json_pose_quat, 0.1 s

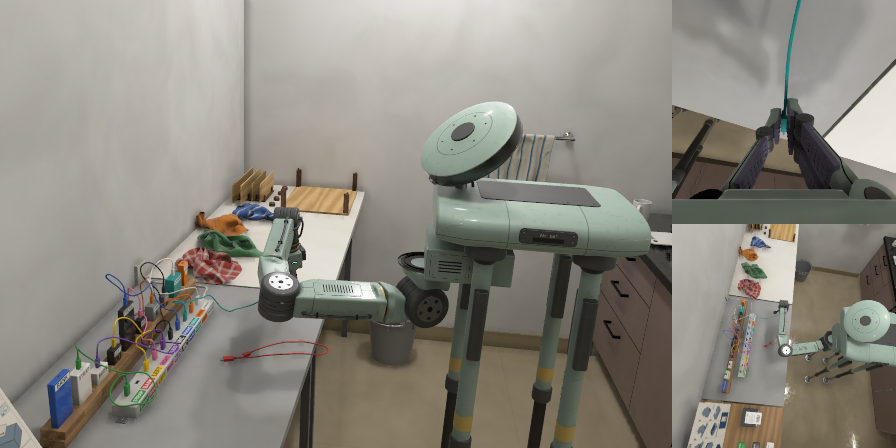R 608 -288 908, -4 -22 -97, 50 -85 17, 7. Base. Camera 281 1556 1734, 10 -94 -31, -99 -12 4
{"arm": {"position": [0.608, -0.288, 0.908], "rotation": [0.103, 0.960, 0.258, -0.050], "gripper": 0.007}, "base": [0.000, 0.000, 0.000]}

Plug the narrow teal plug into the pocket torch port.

{"arm": {"position": [0.596, -0.303, 0.931], "rotation": [0.181, 0.951, 0.250, -0.038], "gripper": 0.000}}
